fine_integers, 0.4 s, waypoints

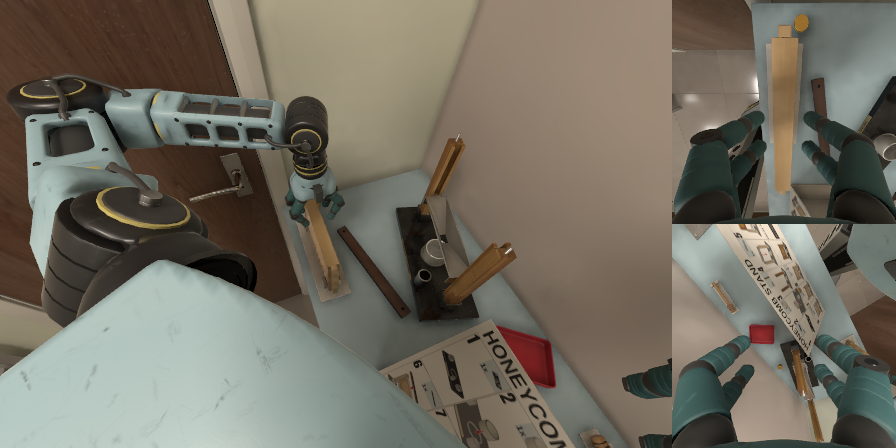R 262 -169 1290, 0 0 -100, -44 90 0, 68, tips 18 -42 131, 19 42 131, -19 42 131, -19 -43 131. L 342 305 1039, 0 0 -100, 86 -51 0, 40, tips 19 28 131, 19 -28 131, -19 -28 131, -19 28 131. Base. Camera 106 46 1519, 42 35 -84, 65 -76 0
26188,-16936,129023,7020,-30585,20,6849,1849,-4246,13087,1857,4223,13143,-1857,4245,13108,-1857,-4264,13134,34164,30519,103856,-27261,-15586,-4,3983,1852,2796,13128,1857,-2808,13095,-1857,-2780,13115,-1857,2846,13087,0,0,0

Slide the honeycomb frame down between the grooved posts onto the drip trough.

26197,-16938,129020,7021,-30588,15,6885,1850,-4244,13149,1857,4173,13141,-1857,4332,13090,-1857,-4245,13131,33406,29195,101571,-27277,-15597,8,4004,1852,2781,13127,1857,-2869,13092,-1857,-2767,13114,-1857,2818,13086,-8,13,1
